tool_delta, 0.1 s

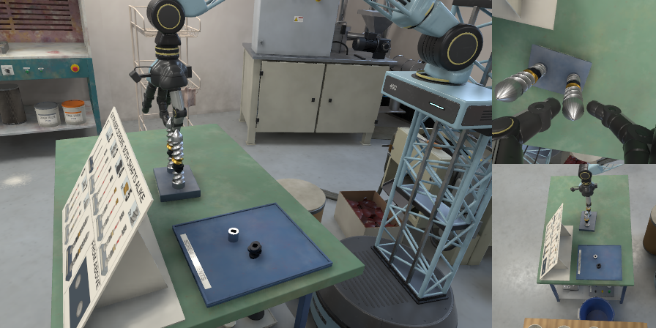R -190 349 909, 1 100 1, -56 0 83, 36, tips 0 -31 175, 30 117 164, 0 28 178, -30 119 162. Camera 532, 3 46 89, 100 -6 0

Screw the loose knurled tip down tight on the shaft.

R499500500501500453501t500500500i500506494m500500500r500505496
